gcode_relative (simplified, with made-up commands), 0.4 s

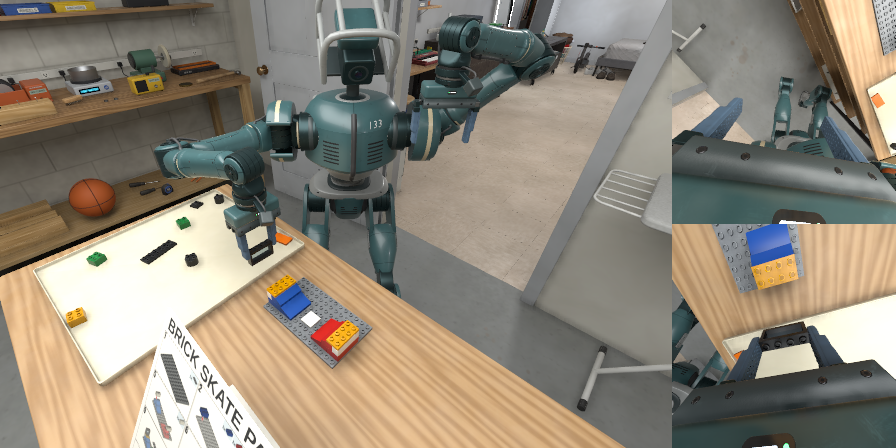R 447 -230 119, -1 -1 -100, 71 -70 0, 63. L 296 192 321, 0 0 -100, 0 -100 0, 110. Base. Camera 1036 -52 626, -80 0 -60, 0 100 0

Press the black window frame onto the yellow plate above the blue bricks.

T1 G91 G1 X45.4 Y40.0 Z-10.1 A-0.1 B0.1 C0.4 S53.1
